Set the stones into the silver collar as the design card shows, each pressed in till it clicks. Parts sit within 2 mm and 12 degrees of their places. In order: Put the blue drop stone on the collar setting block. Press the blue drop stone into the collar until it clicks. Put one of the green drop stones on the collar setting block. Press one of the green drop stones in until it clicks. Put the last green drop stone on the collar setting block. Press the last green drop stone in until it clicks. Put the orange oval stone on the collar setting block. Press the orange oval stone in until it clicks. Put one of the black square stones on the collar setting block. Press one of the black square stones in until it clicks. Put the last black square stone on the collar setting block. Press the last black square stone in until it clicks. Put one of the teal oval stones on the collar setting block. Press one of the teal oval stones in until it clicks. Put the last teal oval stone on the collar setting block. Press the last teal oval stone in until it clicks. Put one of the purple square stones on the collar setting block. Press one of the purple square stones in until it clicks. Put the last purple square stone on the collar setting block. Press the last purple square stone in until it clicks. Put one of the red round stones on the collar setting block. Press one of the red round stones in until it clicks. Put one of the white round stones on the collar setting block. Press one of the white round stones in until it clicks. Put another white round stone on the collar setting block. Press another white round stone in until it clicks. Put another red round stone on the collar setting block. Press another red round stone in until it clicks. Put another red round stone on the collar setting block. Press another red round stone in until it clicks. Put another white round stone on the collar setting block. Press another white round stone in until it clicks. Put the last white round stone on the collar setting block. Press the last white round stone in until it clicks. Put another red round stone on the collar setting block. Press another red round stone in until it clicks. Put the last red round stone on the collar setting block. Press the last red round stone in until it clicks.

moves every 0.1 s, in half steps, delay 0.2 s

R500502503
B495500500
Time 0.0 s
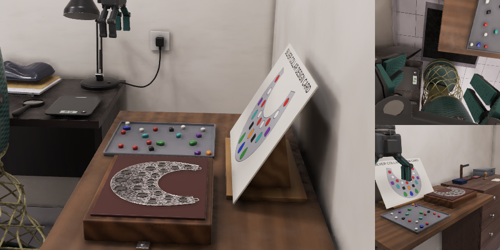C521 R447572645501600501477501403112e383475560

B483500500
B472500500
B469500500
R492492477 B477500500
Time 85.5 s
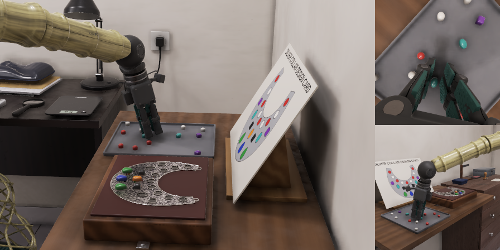C521 R477627584524597510537500407021e393534490

hold
hold
hold
hold
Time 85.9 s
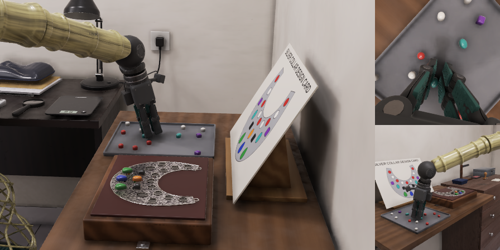C521 R477627584524597510537500407012e393534490

hold
R500490500
R500476497e492494497
R502458484500502500500e482490487
R503448465500504500500e471488479
R508448439500508500500e461490469
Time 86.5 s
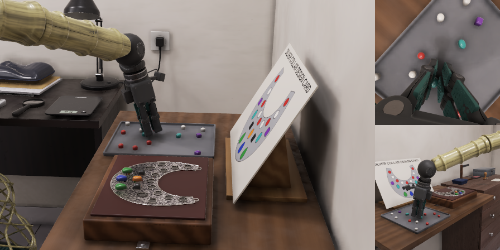C521 R478622582524597510537500407012e391533488

R510456420500510500500e454496461
R512462407500514500500e453498460
R511470404499516502500e454502461
R511476404497516500500e457504463
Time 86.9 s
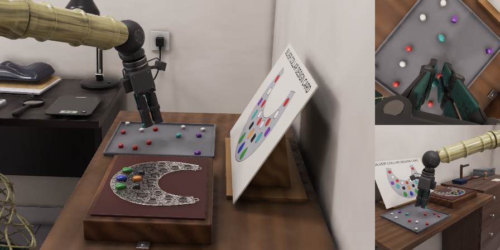C521 R479613569525596509531500405012e381532480

R513482402498516499500e459506467
R511484401498518499500e459508467
R511488401500518500500e463510470
R514492401500518500500e466510472
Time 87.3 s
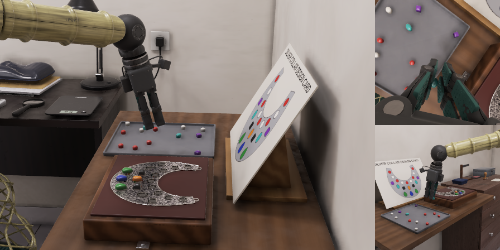C521 R482608545526597505518500402012e372534473

R513496402497518500500e469512475
R511498401497518500500e471514476
R510502403498516499500e473514480
R509508414500516500500e476512482
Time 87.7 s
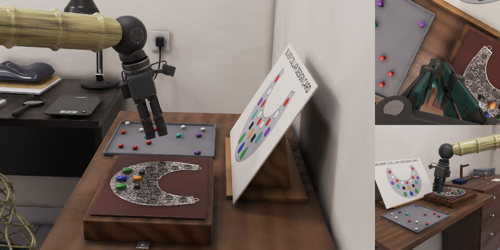C521 R484607526526597502506500400012e365537467

R508512429500514500500e485514486
R506516448498510499500e491512488
R505522464497508500500e496512492
R503520482
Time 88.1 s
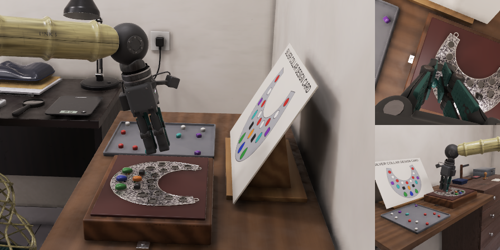C521 R486609508526597499495501400012e361540463

R501516496
R499506502
hold
hold
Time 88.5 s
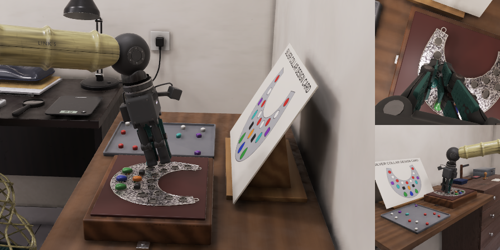C521 R486613505525597498493500400012e362541463

hold
R500502500
R502504501501500498500
R500506503
R499506502
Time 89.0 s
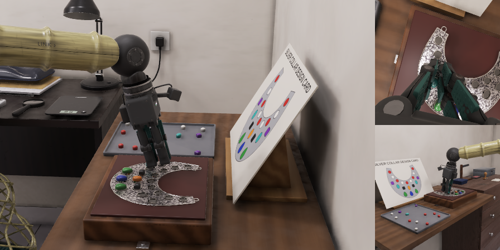C521 R486614505526597498493500400012e361541463

R499504502
R500502500
R500502500
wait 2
R500502503500500500510
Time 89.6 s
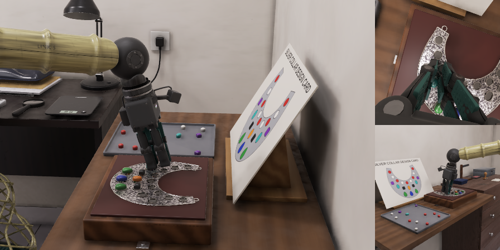C521 R486615505526597498493500400012e361542462

R500502503500500500506
hold
hold
hold
hold
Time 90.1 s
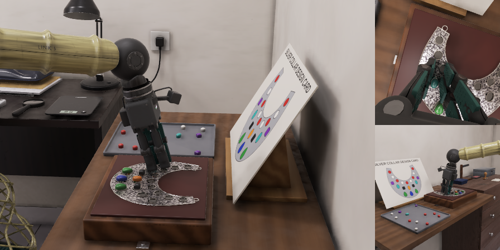C521 R486615505526597498493500400018e361542463

R500494500
R502486501
R504482501
R507486500
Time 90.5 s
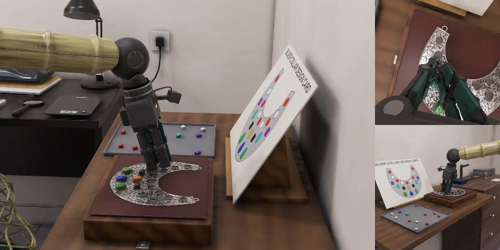C521 R486614505526597499493500400018e361541463

hold
R502498501
hold
R500498503500500500482
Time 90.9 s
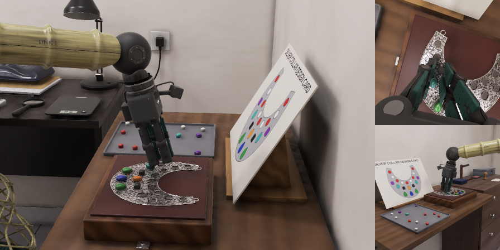C521 R487612505526597499493500400018e362540463

hold
R500500500
hold
R500502500
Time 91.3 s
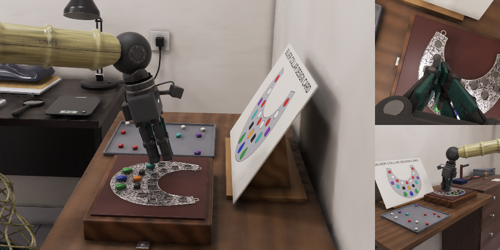C521 R487612505526597499493501400000e362540463

R499506502
R499510502
R499512502
R502514501
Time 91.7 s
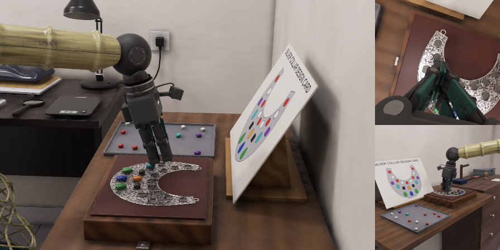C521 R487613505526597499493501400000e362541463

R502516501
R500518500
hold
hold
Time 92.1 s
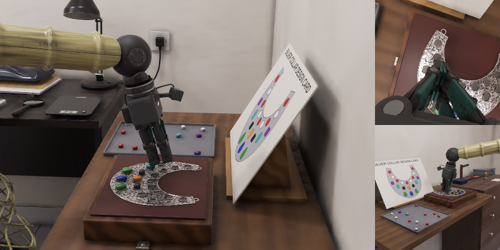C521 R487614505526597498493500400000e362540463

R500506500e500508497
R501494506e498502499
R505476521500498500500e505492506
R508460543498492499521e514480515
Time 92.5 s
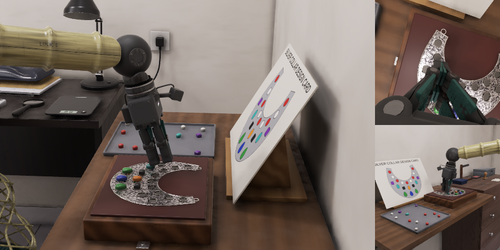C521 R487613505526597499493501400000e362541463

R512462574498484499500e528482523
R515478594500476500500
R518494603502468501500
R519496606500462500500e548494533
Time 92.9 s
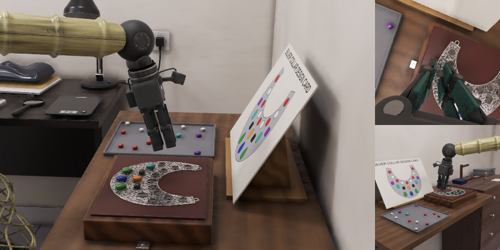C521 R490607519526597501504500400021e368537468

R516500606500460500500e549504531
R514506605500458500500e551506533
R515510604503458500500e552510534
R515510604503460500500e553510536
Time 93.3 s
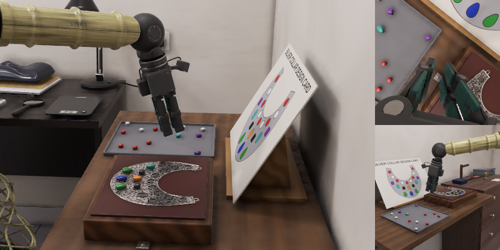C521 R493607541524597508533499406021e378537475

R514516605501460498500e555512540
R513520604501458498500e555512543
R512526601502458501500e555518543
R511528596502460501500e555524543
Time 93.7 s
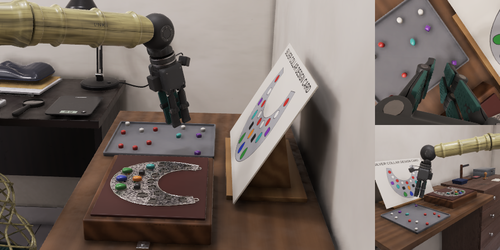C521 R497610564521597515560500420021e390539484

R510534584501460498500e550532537
R506536569501460498500e541534528
R501536548501466498500e532532521
R502534531501476498500e522530511
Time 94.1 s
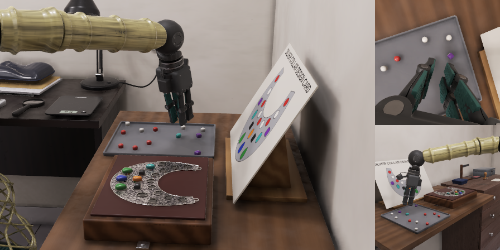C521 R499617582515597521581500442021e401545493

R499526514500486500500e512520504
R499516504502494501500
R499508502
R499504502
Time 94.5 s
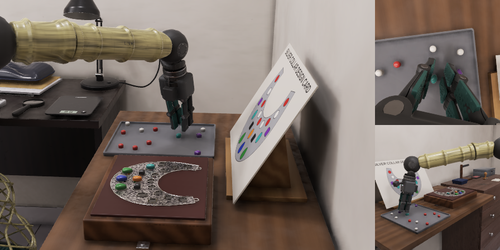C521 R499623586512597523588500452021e405549494

hold
hold
R500504500498504499500
R502510501498506499500
R500512503
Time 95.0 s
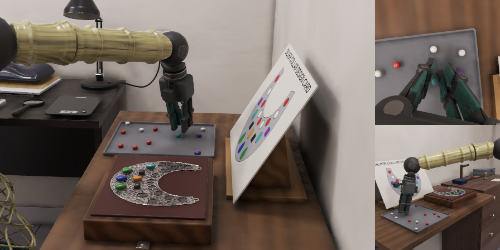C521 R499624586513597523587500451021e405549494

R499512502
R500510500
R500508500
hold
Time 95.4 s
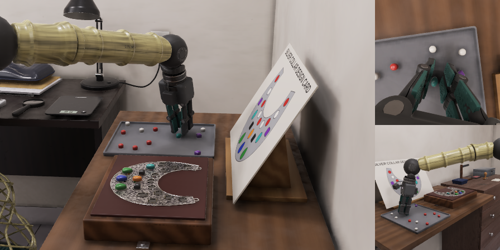C521 R499626586513597522587500450021e405550495

R499502502
R500500500500500500487
R500500500
hold
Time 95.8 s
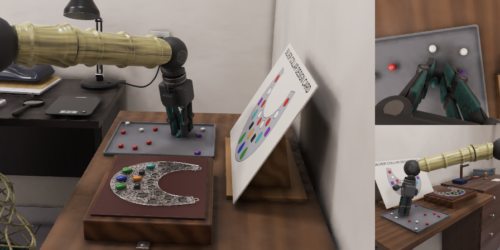C521 R499627586513597522587500450018e405550495

hold
hold
hold
R500488500
R499472494
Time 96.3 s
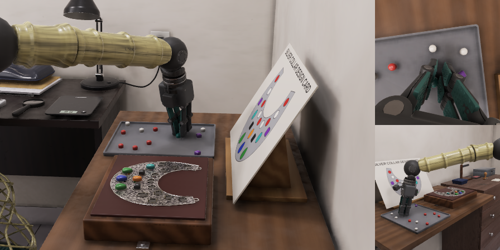C521 R499627586513597522587500450012e405550495

R495456474500502500500e479486482
R492448447500506500500e465486467
R489450414500512500500e451484451
R486458395500520500500e440484443
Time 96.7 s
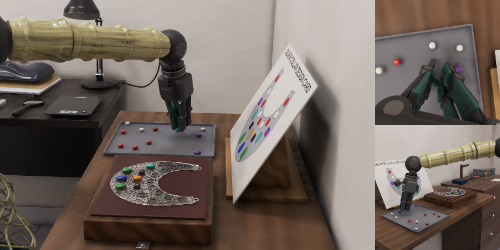C521 R498619581514597522586499448012e401547491

R487468386500528500500e436486442
R486474385499534502500e436488448
R486478380499538502500e435490450
R486482380499538502500e436492452
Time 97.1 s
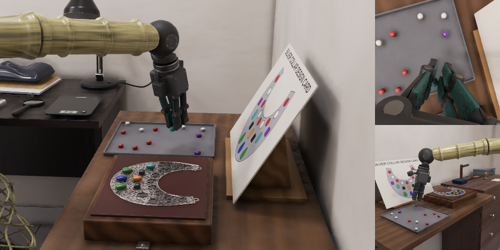C521 R495612557518596519574500432012e387544479

R486484380499538502500e439498455
R485488379499538502500e439498458
R485490379498538499500e441500462
R485490379498538499500e443502466
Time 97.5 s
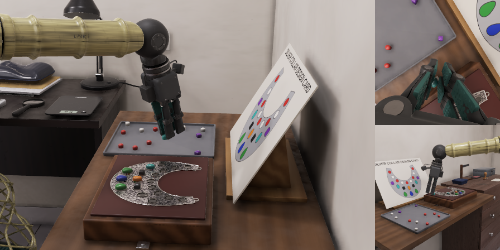C521 R492608531522597514552501414012e373544469

R484494381499538502500e448506469
R483496378499538502500e451506471
R483502378497540500500e453508473
R484504381497538500500e456512475
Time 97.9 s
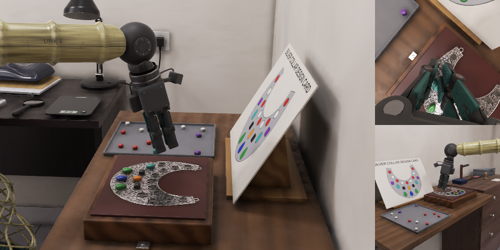C521 R488607504525597507526501403012e361545461

R486508395497534500500
R487510410498530499500
R488514432498522499500
R493518452499514502500
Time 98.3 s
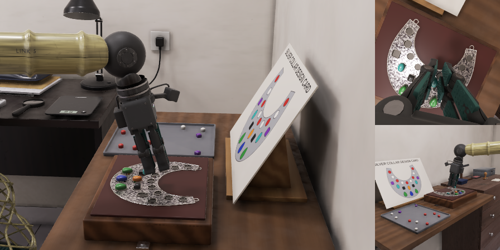C521 R485609481526597500500500400012e353547457

R496520475499508502500
R500518493e498512496
hold
R499502502
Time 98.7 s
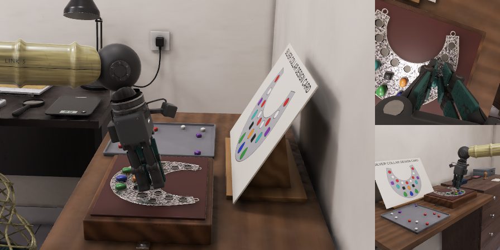C521 R484613474526597498493500400012e352549456

hold
hold
R500500503
R499502502
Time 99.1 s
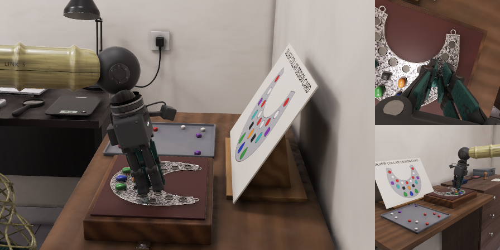C521 R484614474526597498493500400012e352549455

R499504502
R499504502
R500504503
R499504502
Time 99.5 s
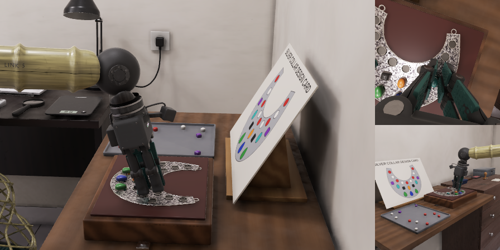C521 R484615474526597498493500400012e352549455

hold
hold
R500500500
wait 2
R500500503
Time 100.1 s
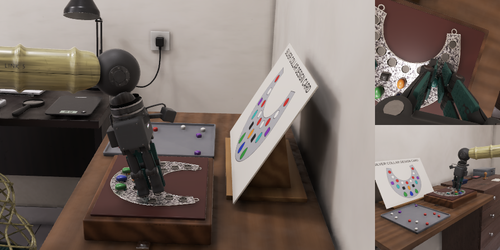C521 R484615474526597498493500400012e352549455

R499498502
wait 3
R500500500500500500510
R500500500500500500506
hold
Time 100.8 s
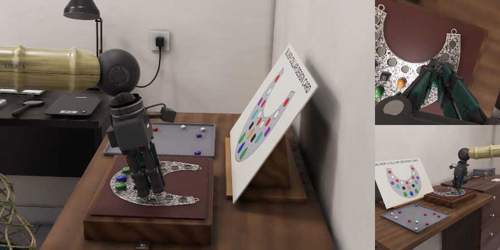C521 R484615474526597498493500400013e352549455

R500498503
R500496503
R500490503
R503486502
